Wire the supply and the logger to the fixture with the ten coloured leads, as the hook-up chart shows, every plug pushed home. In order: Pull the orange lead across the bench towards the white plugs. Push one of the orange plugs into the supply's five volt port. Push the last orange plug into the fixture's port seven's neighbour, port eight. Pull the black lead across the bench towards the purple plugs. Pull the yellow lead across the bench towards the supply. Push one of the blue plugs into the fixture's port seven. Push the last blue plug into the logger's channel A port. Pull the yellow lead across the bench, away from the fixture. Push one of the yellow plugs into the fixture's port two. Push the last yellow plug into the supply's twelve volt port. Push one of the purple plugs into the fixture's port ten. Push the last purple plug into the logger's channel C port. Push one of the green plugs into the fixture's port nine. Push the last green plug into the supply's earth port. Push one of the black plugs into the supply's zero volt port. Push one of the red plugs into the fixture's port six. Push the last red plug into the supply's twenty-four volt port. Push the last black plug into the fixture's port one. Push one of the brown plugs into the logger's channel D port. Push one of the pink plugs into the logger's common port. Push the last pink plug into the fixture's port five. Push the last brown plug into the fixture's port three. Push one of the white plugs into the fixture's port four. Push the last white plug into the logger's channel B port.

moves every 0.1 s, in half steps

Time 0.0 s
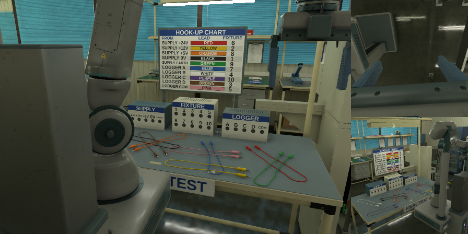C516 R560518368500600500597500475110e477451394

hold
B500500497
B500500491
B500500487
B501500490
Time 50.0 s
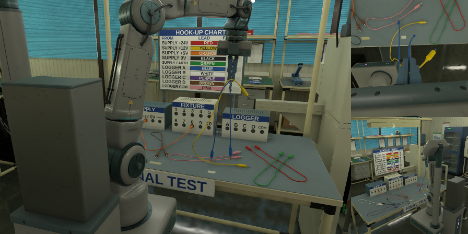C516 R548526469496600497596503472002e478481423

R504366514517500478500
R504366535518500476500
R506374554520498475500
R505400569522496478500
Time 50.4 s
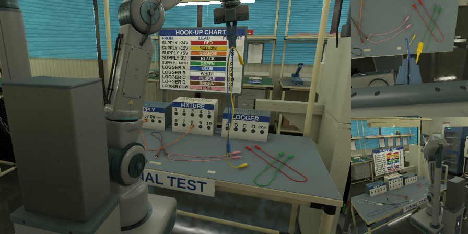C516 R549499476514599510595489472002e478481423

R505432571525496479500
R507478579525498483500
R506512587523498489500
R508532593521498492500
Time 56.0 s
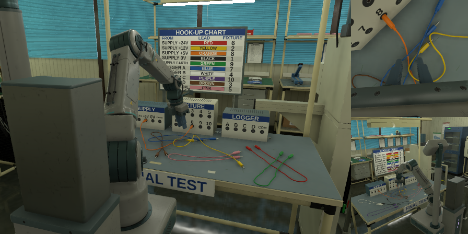C516 R513597547525595516553500415028e460501468

R629498506510556478500
R627498507509556476500e493556555
R626498505506554475500e497568562
R604510507504544479500
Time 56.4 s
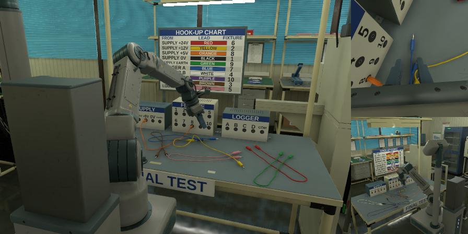C516 R539597548545589507517500401028e460512478

R569528504504528486500
R535532500502514492500
hold
hold
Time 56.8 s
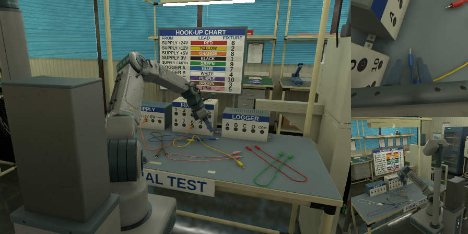C516 R546601548550587504507500400028e461520485

R498500501500500500500
hold
hold
R508524498500502500500
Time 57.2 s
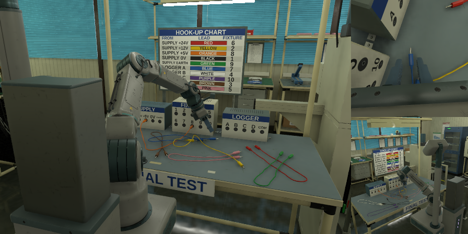C516 R546602548550586504507500400028e461520485

R514548496499504503500
R512560497
R505550497
R501530497
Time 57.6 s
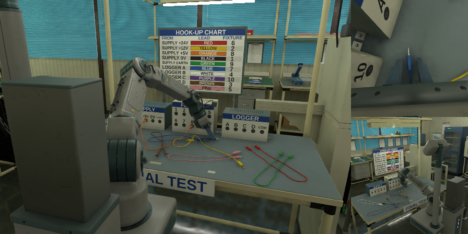C516 R548613548549587502505500400028e463525488

hold
hold
R500500500500500500472
hold
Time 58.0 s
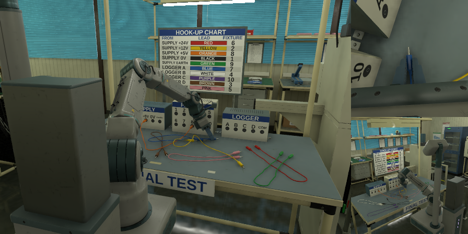C516 R548613547549587502505500400010e463526488

hold
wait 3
R500470500
R498438501500498500500
R487410505500488500500
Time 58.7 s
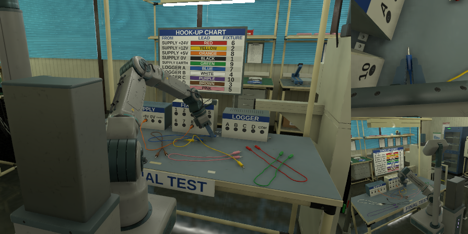C516 R548607548549587503506500400010e463523486

R470408513500474500500
R445436521500454500500
R426474527500436500500
R417500532500426500500
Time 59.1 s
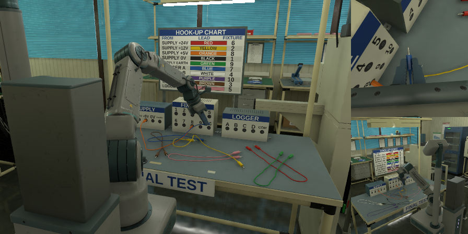C516 R537594551546587517535500406010e461510477

R415504533502424499500
R415506533500426500500
R412508532500426500500
R416514535501426502500
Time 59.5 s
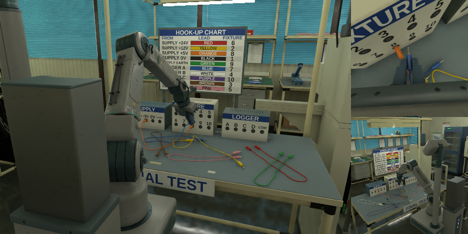C516 R520596559531587538578499438010e466502468

R424520533501430502500
R450536525501452502500
R476546519500476500500
R493536508500492500500
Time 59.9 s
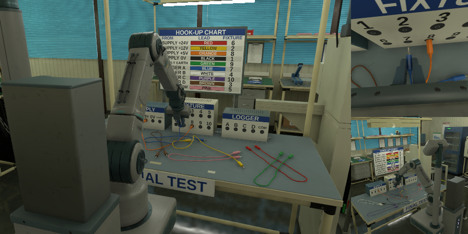C516 R509602564516587547595500469010e475502468

hold
hold
hold
hold
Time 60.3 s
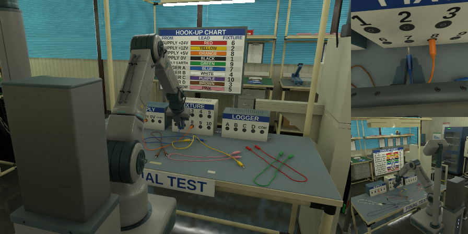C516 R509604564515587547595500470010e476503468

R505500504
R506500510498502501500
R507502517
R508500521
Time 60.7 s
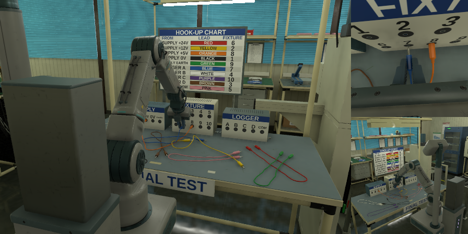C516 R510604567515587546595500469010e476505470

R509500523
R511498526
R510502529
R510500529
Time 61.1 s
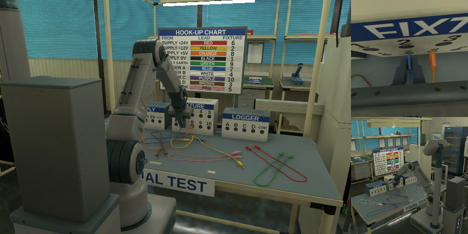C516 R511604570515588545595500469010e477507473

R509502527
R506502518
R504502507
R501502497
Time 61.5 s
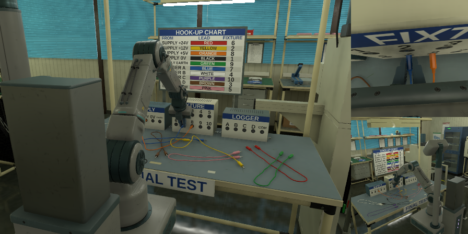C516 R511604571515588545595500469010e477508473

R500500496
hold
hold
R501500497500500500518
